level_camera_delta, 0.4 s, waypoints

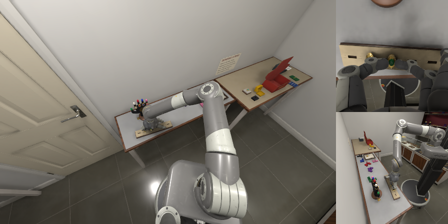R -145 915 478, -9 99 11, 94 5 34, 12, tips 0 -19 158, 30 114 165, 0 16 160, -30 115 165. Camera 953, 0 82 58, 100 0 0

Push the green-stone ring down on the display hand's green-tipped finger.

R499489499500500500488t500511493i500488508m500481490r500494505
